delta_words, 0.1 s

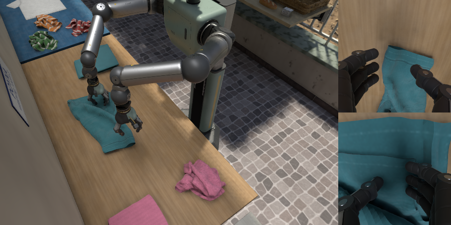R -417 1035 942, 0 100 0, 97 0 24, 34, tips 0 -27 145, 23 25 146, 0 25 147, -23 24 147. L -194 897 639, 0 100 0, -83 0 -56, 49, tips 0 34 145, 23 -33 147, 0 -32 147, -23 -33 147. Base. Camera 1898, -1 77 64, 100 1 0

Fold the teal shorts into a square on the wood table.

R right 0 close 18t500511500i500490500m500490500r500490500 L right 0 open 1t500500500i500501500m500500500r500500500 B500500500
